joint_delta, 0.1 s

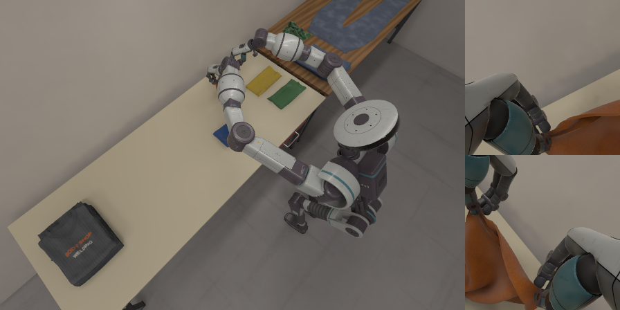R joints 127 32 -81 63 84 -61 6, 1013 -173 996, 4 3 -100, 90 43 5, 0, tips 22 49 151, 30 70 154, 6 69 153. L joints 136 18 -98 64 69 -68 58, 1015 34 993, 4 1 -100, -99 -12 -4, 1, tips 23 -49 151, 29 -71 154, 6 -70 154. Torso joints 305. Base. Camera 218 776 2178, 28 -33 -90, -73 -68 2

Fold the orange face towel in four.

R525506493538481476562500t500505498i500495498m500500500 L525534500542525500473499t500494498i500506498m500502499 T499 B500500500
